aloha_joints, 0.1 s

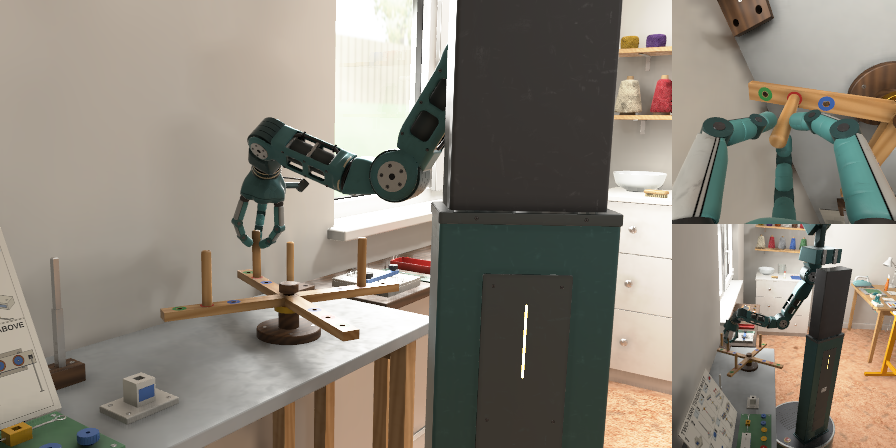R joints -70 23 87 -41 -79 -116, 332 439 159, 16 16 -97, -98 -8 -17, 17, tips 0 -18 151, 14 8 151, -14 8 151. Torso joints 743. Base. Camera -1029 214 412, 99 4 -16, 4 -100 1
[-1.217, 0.394, 1.523, -0.717, -1.386, -2.023, 0.11, 0.000, -0.018, 0.151, 0.014, 0.008, 0.151, -0.014, 0.008, 0.151, 0.743, 0.000, 0.000, 0.000]

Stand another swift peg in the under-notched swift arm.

[-1.217, 0.395, 1.529, -0.716, -1.390, -2.026, 0.15, 0.000, -0.021, 0.151, 0.017, 0.010, 0.151, -0.016, 0.009, 0.150, 0.743, 0.000, 0.000, 0.000]
